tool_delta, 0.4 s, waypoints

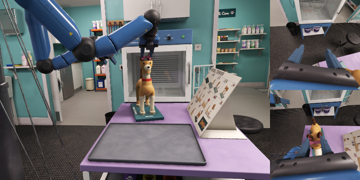R 61 30 1012, -8 70 71, 99 0 11, 37. L -185 89 1369, 36 65 67, 88 0 -47, 73. Base. Camera 393, -1 22 98, 100 4 0

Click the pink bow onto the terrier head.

R489500510501500499463 L500500500 B500500500
